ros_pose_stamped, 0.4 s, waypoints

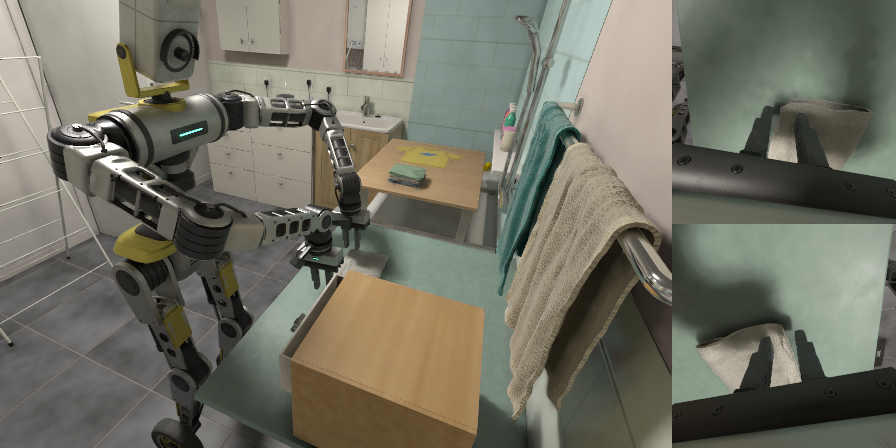R 450 38 859, 9 5 -99, -100 1 -9, 26. L 450 263 858, 11 1 -99, 99 -4 11, 26. Base. Camera 735 -628 1466, -31 81 -50, 92 38 4
right_pose: {position: {x: 0.4499, y: 0.0378, z: 0.8592}, orientation: {x: -0.704, y: 0.708, z: -0.014, w: 0.050}}
right_gripper: {position: 0.0262}
left_pose: {position: {x: 0.4500, y: 0.2634, z: 0.8583}, orientation: {x: 0.720, y: 0.692, z: 0.042, w: 0.034}}
left_gripper: {position: 0.0260}
base: {forward: 0.0000, left: 0.0000, turn_left: 0.000}

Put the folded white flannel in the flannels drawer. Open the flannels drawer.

right_pose: {position: {x: 0.4438, y: 0.0276, z: 0.8934}, orientation: {x: -0.728, y: 0.684, z: -0.020, w: 0.048}}
right_gripper: {position: 0.0306}
left_pose: {position: {x: 0.4460, y: 0.2558, z: 0.8872}, orientation: {x: 0.756, y: 0.653, z: 0.039, w: 0.030}}
left_gripper: {position: 0.0305}
